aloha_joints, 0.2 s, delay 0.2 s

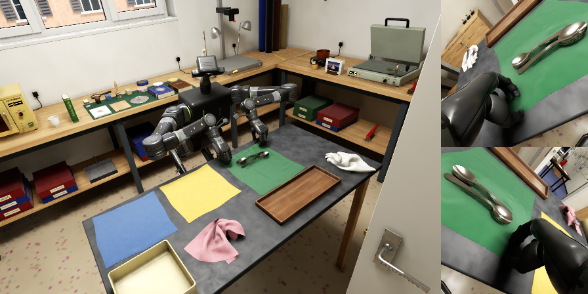R joints 101 47 -85 143 58 -96 93, 392 -130 15, 0 0 -100, 100 0 0, 25, tips 15 26 125, 24 66 126, 6 66 125, -10 40 66, -21 39 60. L joints 105 42 -89 143 59 -96 99, 386 114 15, 0 0 -100, -100 -1 0, 27, tips 15 -25 124, 24 -66 125, 6 -66 125, -10 -40 66, -21 -39 60. Torso joints 175. Base. Camera 1325 -757 823, -71 46 -54, 58 81 -8
[1.837, 0.741, -1.549, 2.491, 1.035, -1.681, 1.728, 0.28, 0.015, -0.025, 0.124, 0.024, -0.066, 0.125, 0.006, -0.066, 0.125, -0.010, -0.040, 0.066, -0.021, -0.039, 0.060, 1.771, 0.815, -1.480, 2.490, 1.021, -1.674, 1.627, 0.26, 0.015, 0.026, 0.125, 0.024, 0.066, 0.126, 0.006, 0.066, 0.125, -0.010, 0.040, 0.066, -0.021, 0.039, 0.060, 0.175, 0.000, 0.000, 0.000]

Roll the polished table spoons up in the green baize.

[1.835, 0.740, -1.551, 2.490, 1.038, -1.681, 1.726, 0.13, 0.015, -0.032, 0.124, 0.024, -0.058, 0.126, 0.006, -0.058, 0.125, -0.010, -0.040, 0.066, -0.021, -0.039, 0.060, 1.767, 0.815, -1.484, 2.492, 1.018, -1.674, 1.628, 0.08, 0.015, 0.036, 0.125, 0.024, 0.055, 0.126, 0.006, 0.058, 0.125, -0.010, 0.040, 0.066, -0.021, 0.039, 0.059, 0.175, 0.000, 0.000, 0.000]
